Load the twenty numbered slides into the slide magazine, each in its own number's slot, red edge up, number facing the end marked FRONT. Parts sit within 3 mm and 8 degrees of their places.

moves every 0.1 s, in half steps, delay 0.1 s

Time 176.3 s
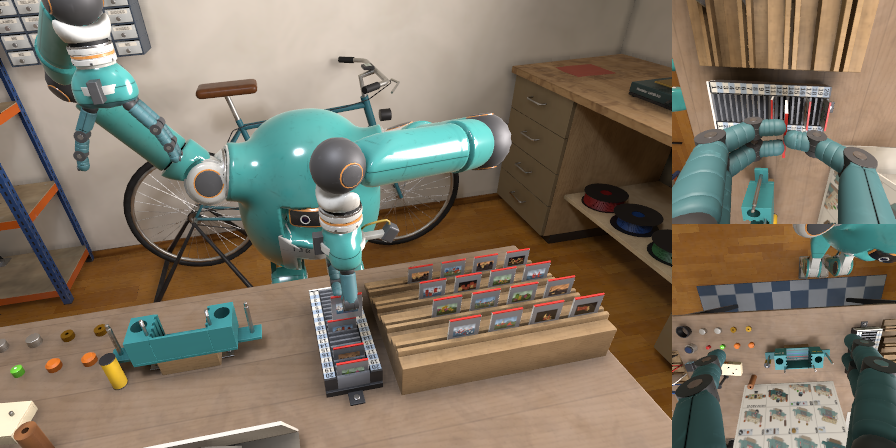C533 R410567413500600499599500517126t500425646i512574647m488574647e369546463 L497619373500600501516501401000t500509628i512494630m488494630e555573417

L500530497
L500518500
L500510500
hold
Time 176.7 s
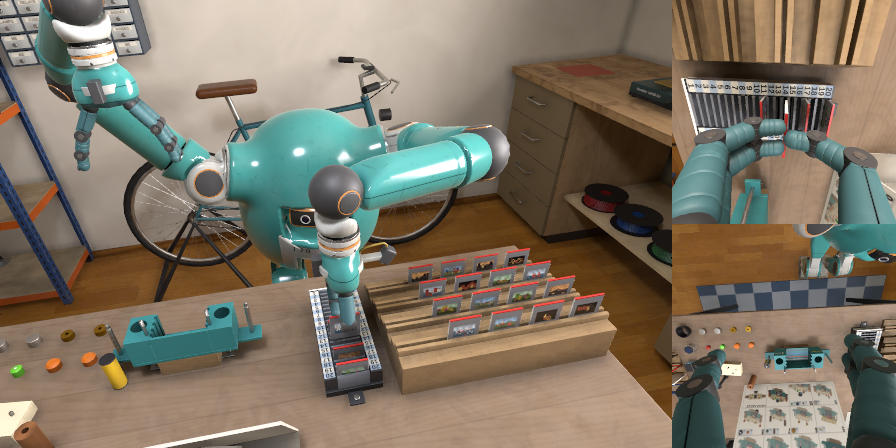C533 R410567414500600499599500517126t500425646i512574647m488574647e369546463 L496626371500600500516500401000t500509628i512494630m488494630e556577416

L500502500
hold
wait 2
L498506501
L500510503
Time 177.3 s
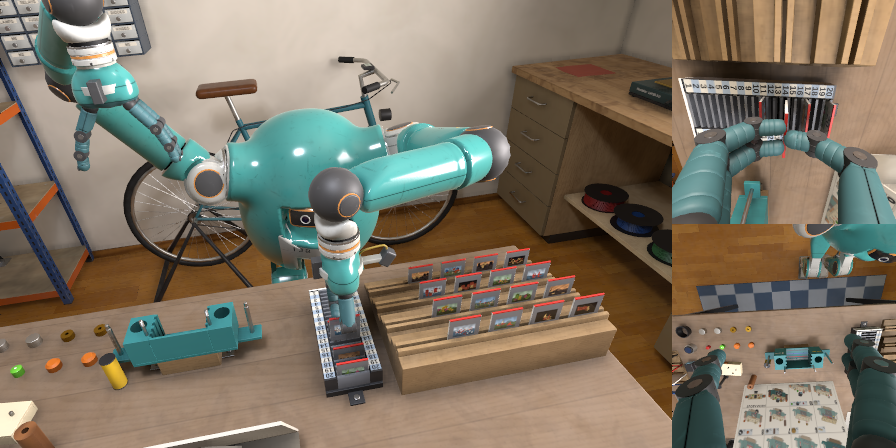C533 R410567414500600499599500517126t500425646i512574647m488574647e369546463 L496627371500600500516500401000t500509628i512494630m488494630e556577415

L501512502
L500512500e501498502
L500516500
L500518500
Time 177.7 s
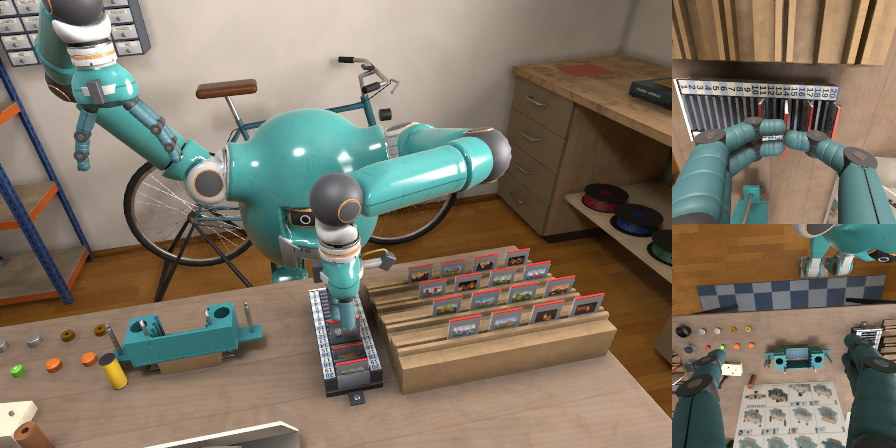C533 R410567414500600499599500517126t500425646i512574647m488574647e369547463 L496630372500600500516500401000t500509628i512494630m488494630e556578415

L499518498
L499514498
L500508500i500509494
hold
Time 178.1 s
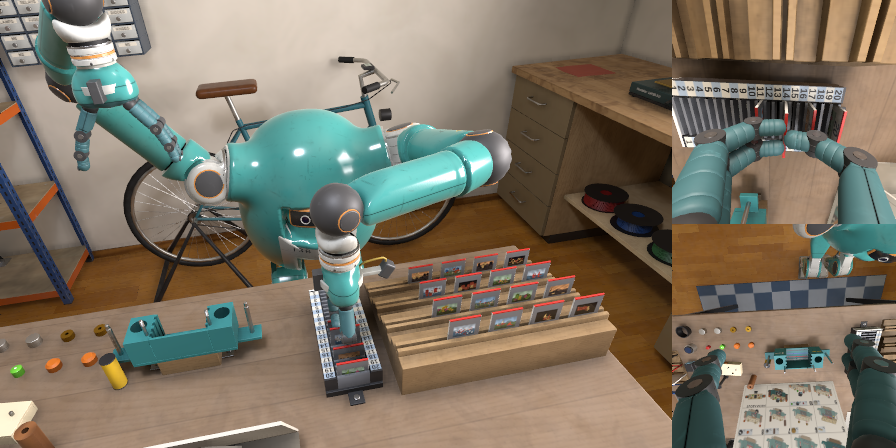C533 R410567414500600499599500517126t500425646i512574647m488574647e369547463 L496633372500600500516500401000t500509628i512494630m488494630e556579415

hold
hold
Lt500495497i500505497m500504498
L500502500t500500501i500501500m500501500
Lt500502500i500499500m500499500
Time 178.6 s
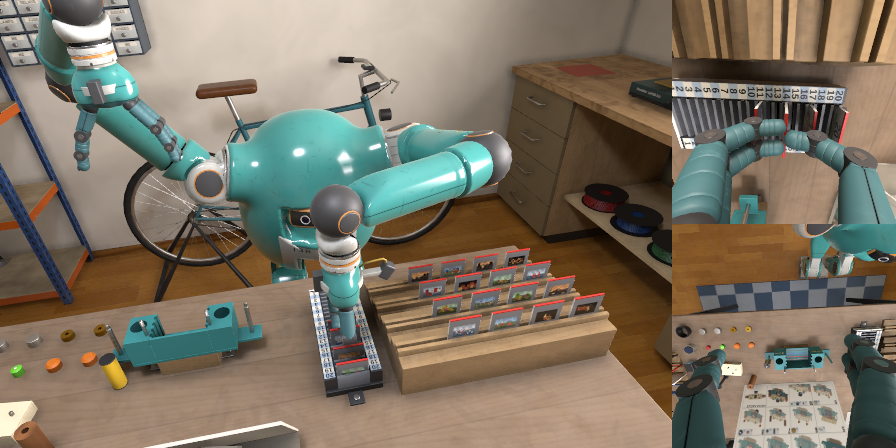C533 R410567414500600499599500517126t500425646i512574647m488574647e369547463 L496634372500600500516500401000t500509629i512494630m488494630e557579415

Lt500503500i500497500m500497500
L500496500t500503499i500496499m500496499
L500492500t500506500i500493500m500493500
L502476499t500504500
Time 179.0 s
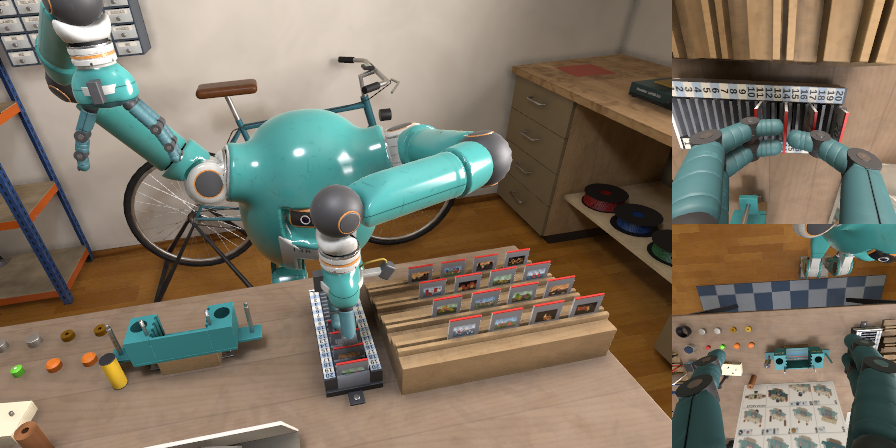C533 R410567414500600499599500517126t500425646i512574647m488574647e369547463 L496633372500600500516500401005t500513629i512490630m488490630e557579415

L509460498
L534446494
L563440491
L588448485
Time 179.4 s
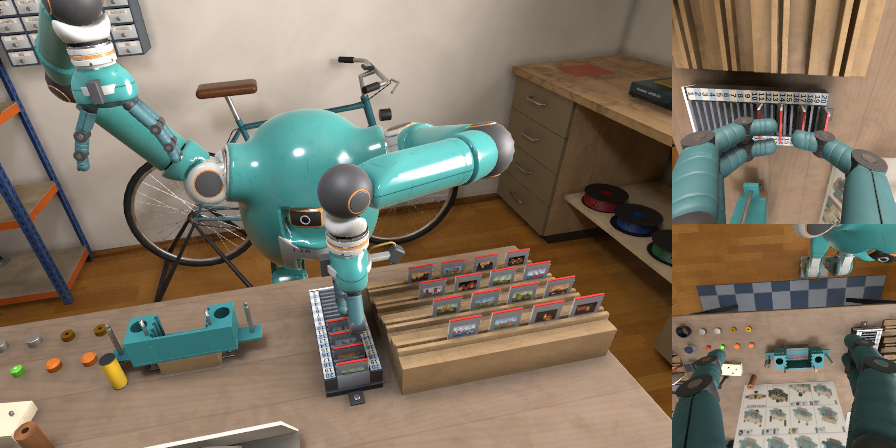C533 R410567414500600499599500517126t500425646i512574647m488574647e369547463 L501624371500600500516500401013t500516629i512485631m488485631e558576417

L600462485
L606476483
L606486483
L603496482
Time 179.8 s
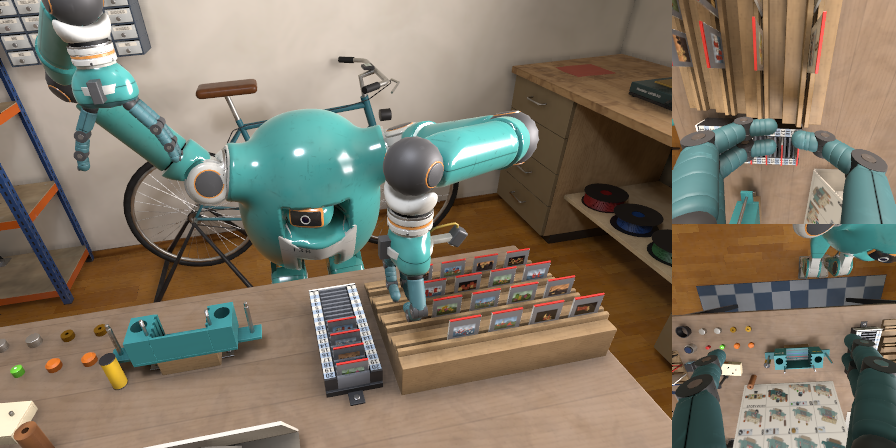C533 R410567414500600499599500517126t500425646i512574647m488574647e369547463 L523616367500600500516500401014t500516629i512485631m488485631e569574422

L595502485
L569508488
L542510493
L517510496
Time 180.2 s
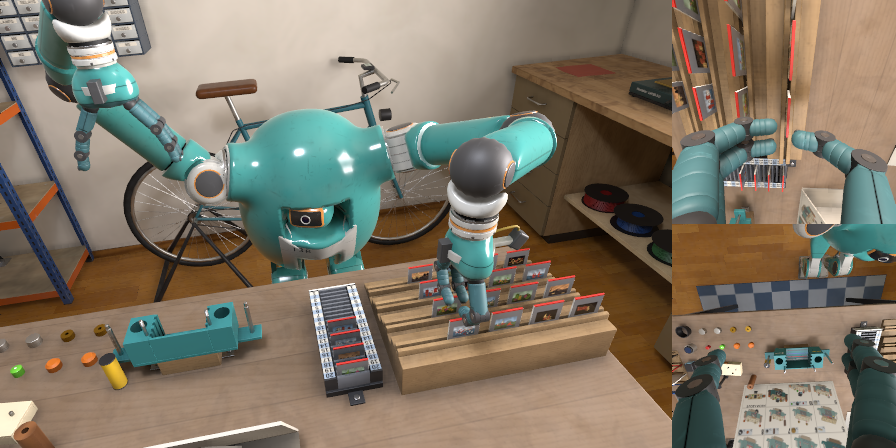C533 R410567414500600499599500517126t500425646i512574647m488574647e369547463 L541617365500600500516500401014t500516629i512485631m488485631e578576426

L504508499e504496505
L498506501
hold
hold
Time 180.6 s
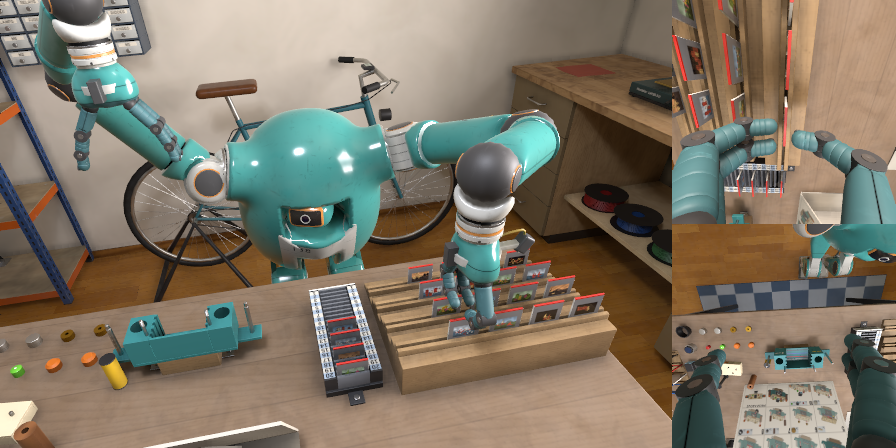C533 R410567414500600499599500517126t500425646i512574647m488574647e369546463 L542619365500600500516500401014t500516629i512485631m488485631e579576427

hold
L499514498t500496501i500504500m500504500
L497526500t500495501i500505500m500505500
L499524498t500495500i500505500m500505500
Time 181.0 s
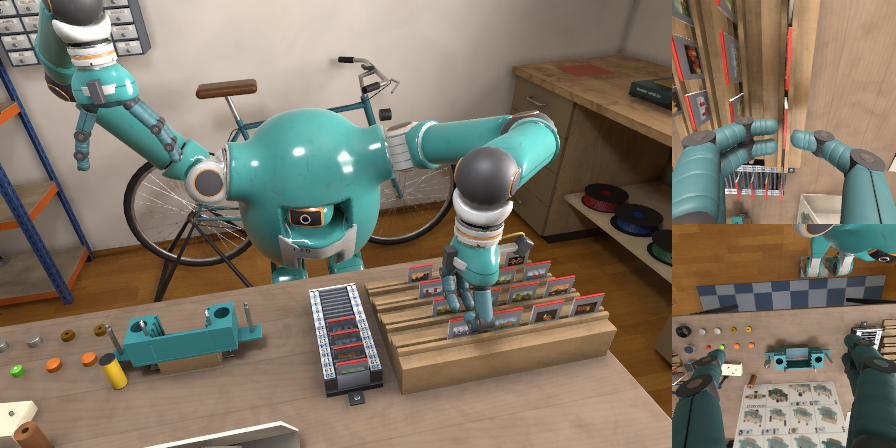C533 R410567414500600499599500517126t500425646i512574647m488574647e369546463 L542621365500600500516500401010t500514629i512487631m488487631e580576427

L500510500t500496500i500505500m500505500
L500504500t500496500i500505500m500505500
Lt500496500i500505500m500505500
Lt500499499i500501499m500502499
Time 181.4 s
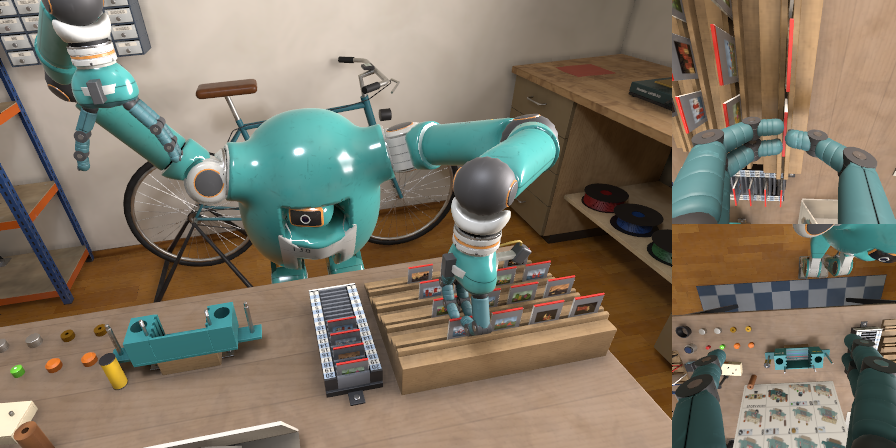C533 R410567414500600499599500517126t500425646i512574647m488574647e369546463 L542623365500600500516500401000t500510630i512492631m488492631e580578427

L500498500t500495495i500504496m500504496
L500486500t500491492i500508494m500508494
L500472500t500490493
L494456502t500490494i500509496m500509496
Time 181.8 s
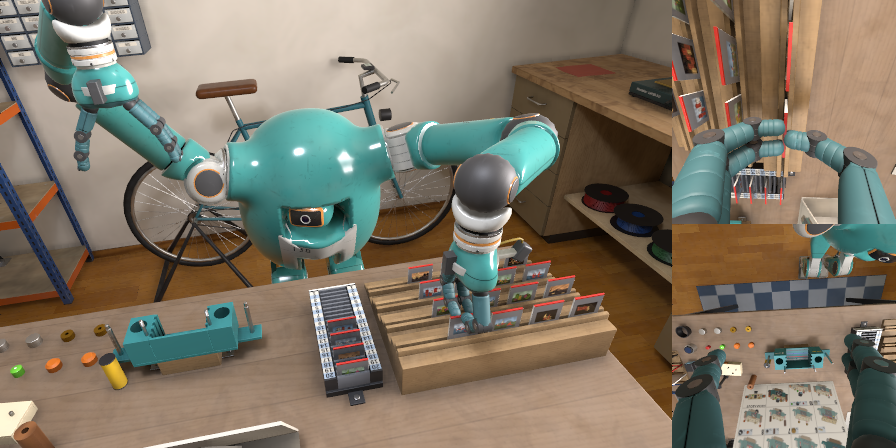C533 R410567414500600499599500517126t500425646i512574647m488574647e369546463 L542621365500600500516500401000t500509628i512493630m488493630e580577427

L485446505
L463440516
L438440526
L420454532
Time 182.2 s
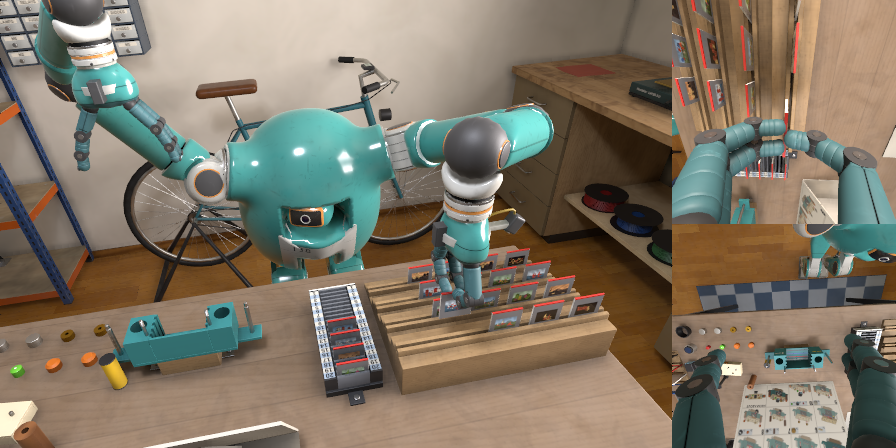C533 R410567414500600499599500517126t500425646i512574647m488574647e369546463 L536609367500600500516500401000t500509629i512494630m488494630e576573427

L411472537
L406488538
L405502539
L406518538e464492489
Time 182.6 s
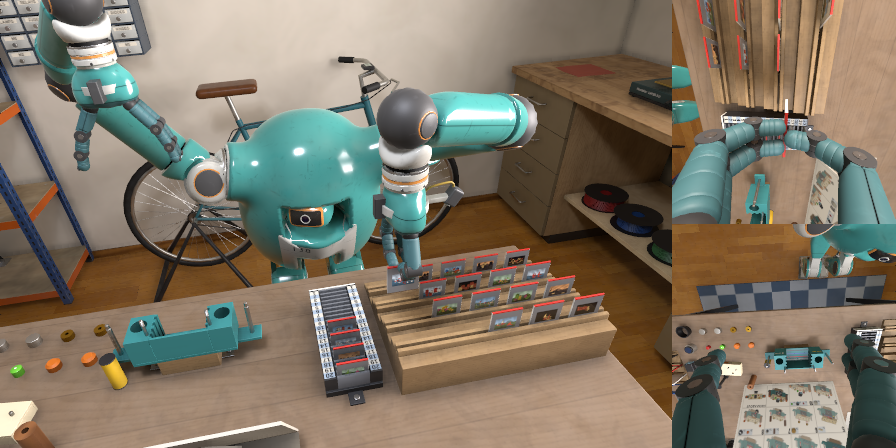C533 R410567414500600499599500517126t500425646i512574647m488574647e369546463 L516604375500600500516500401000t500509629i512494630m488494630e568568425

L411532537e463494487
L421550534
L436566526
L461572515
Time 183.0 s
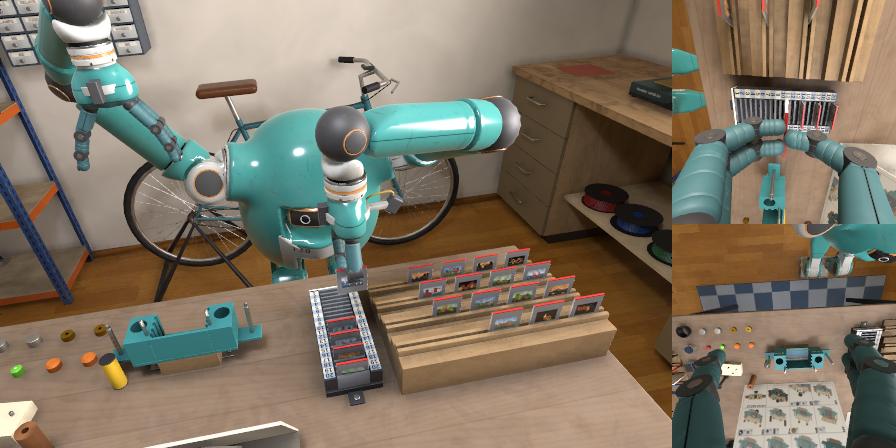C533 R410567414500600499599500517126t500425646i512574647m488574647e369546463 L498612382501600500516499401000t500509629i512494630m488494630e561567422

L482566507
L495548504
L498530501
L502516499
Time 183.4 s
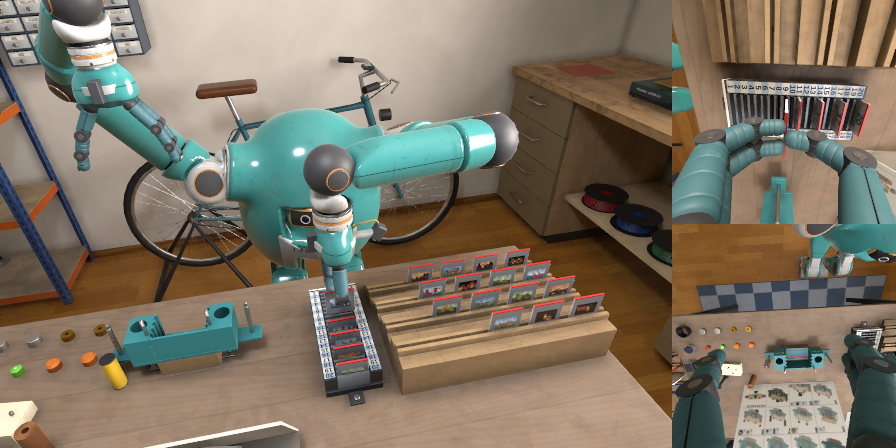C533 R410567414500600499599500517126t500425646i512574647m488574647e369546463 L494625384500600500516500401000t500509629i512494630m488494630e559573418

L502510499
hold
L500502500
hold
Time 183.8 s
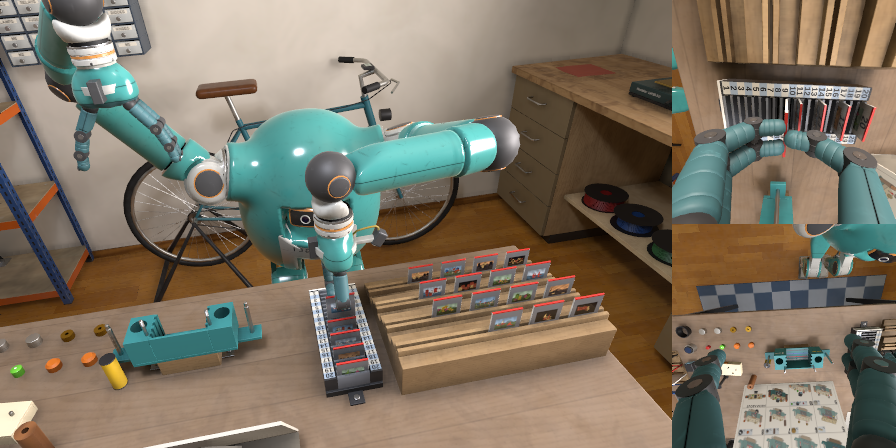C533 R410567414500600499599500517126t500425646i512574647m488574647e369546463 L494627384500600500516500401000t500509629i512494630m488494630e560574418

hold
L498504501
L497508503
L497508503
L498508501
L500510500
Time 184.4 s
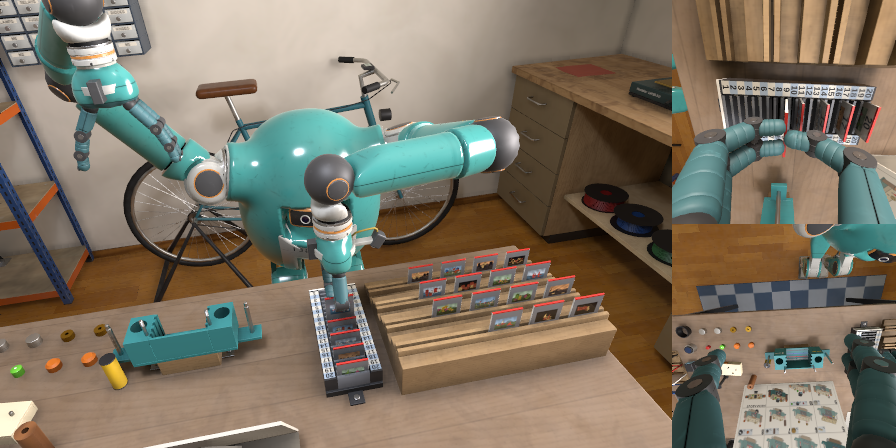C533 R410567414500600499599500517126t500425646i512574647m488574647e369546463 L493628384500600500516500401000t500509629i512494630m488494630e560574418

L500512500
L500514500
L502516499
L500516497
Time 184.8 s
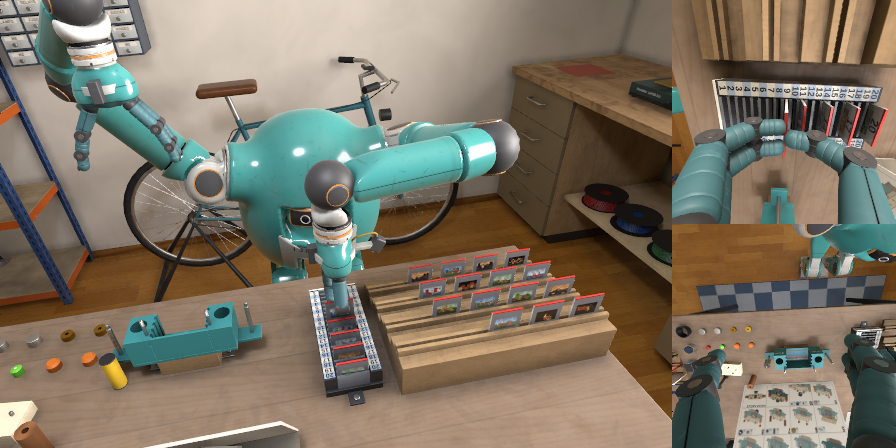C533 R410567414500600499599500517126t500425646i512574647m488574647e369546463 L493631384500600500516500401000t500509629i512494630m488494630e560576417

L502514499
hold
hold
hold
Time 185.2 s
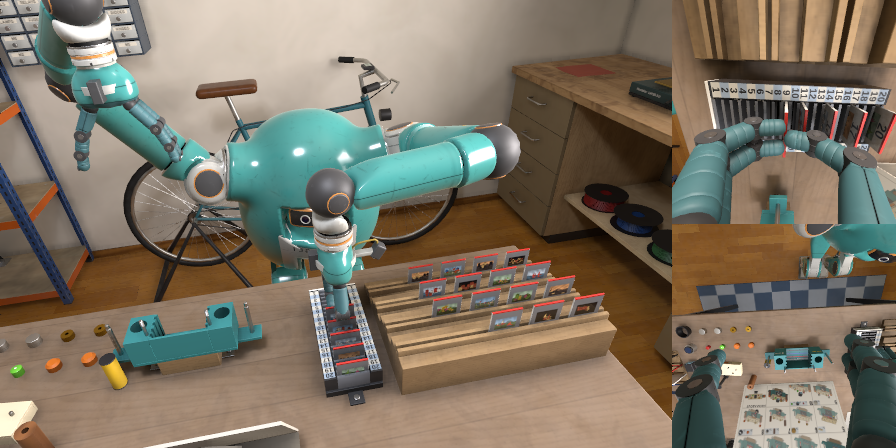C533 R410567414500600499599500517126t500425646i512574647m488574647e369546463 L493633384500600500516500401000t500509629i512494630m488494630e560577417

hold
L500502500t500492495i500507496m500506496
Lt500497499i500502499m500502499
L500502500t500501500i500499500m500499500
Lt500502500i500498500m500498500
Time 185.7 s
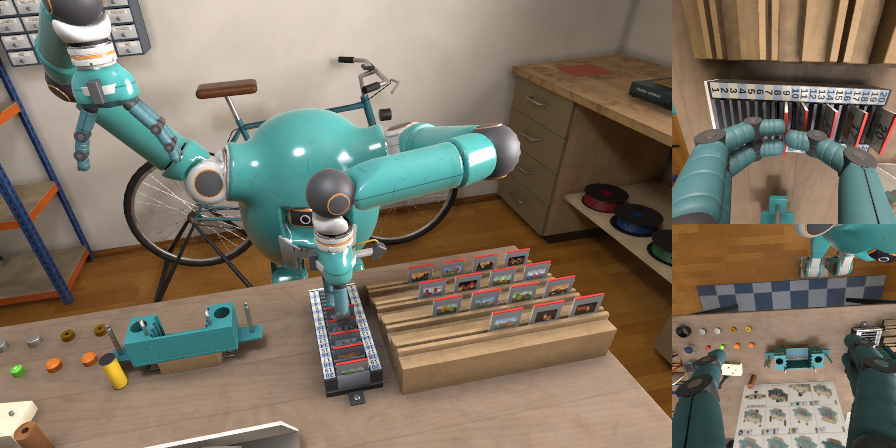C533 R410567414500600499599500517126t500425646i512574647m488574647e369546463 L493634384500600500516500401000t500509629i512493631m488493630e561577417

L500498500t500503500i500497500m500497500
L500492500t500504500i500496500m500496500
L502478499t500506500i500494500m500493500
L511464498t500504500m500495500
